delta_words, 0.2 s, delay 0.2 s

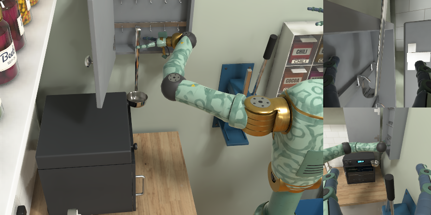R 529 557 1178, -100 7 1, 1 -8 100, 83, tips 0 -50 96, 0 49 97. L -48 720 1249, -96 19 21, -24 -15 -96, 83, tips 0 49 96, 0 -48 97. Camera 2128, 2 64 77, 100 -4 0

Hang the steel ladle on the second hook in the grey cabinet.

R right 1 tipaway 0 L right 36 down 1 near 36 cw 10t500500500i500496498
